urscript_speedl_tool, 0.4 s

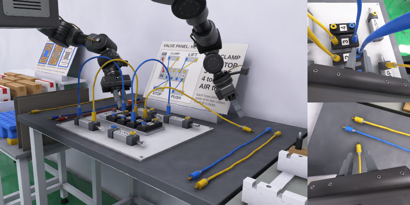R 319 277 1022, 51 86 -9, -18 0 -98, 30. L -114 261 1056, 32 74 -59, -89 1 -46, 14. Camera 345, 0 23 97, 100 -1 0

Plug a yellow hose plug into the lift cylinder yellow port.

speedl(in_tool([-0.010, 0.000, 0.092, 0.08, -0.14, -0.15]), a=5) # right
rq_move(187) # right
speedl(in_tool([-0.020, 0.002, 0.020, 0.00, 0.00, 0.00]), a=5) # left
rq_move(254) # left
